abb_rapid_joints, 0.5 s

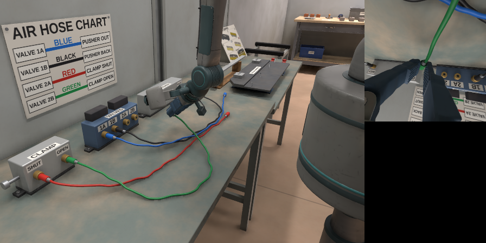R joints -22 64 113 18 -42 2, 614 177 930, 70 5 -71, -4 100 4, 13. Torso joints 412. Base. Camera -148 726 1346, 71 -56 -44, -62 -79 0
MoveAbsJ [-21.9,64.0,113.4,18.4,-42.5,1.9], vmax, fine, tool0;
g_MoveTo 12.6;
Set_torso [412.2];
Set_base [0.0,0.0,0.0];

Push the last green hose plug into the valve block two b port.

MoveAbsJ [-21.5,67.9,103.5,-1.6,-36.0,1.1], vmax, fine, tool0;
g_MoveTo 0.0;
Set_base [0.1,0.0,0.0];
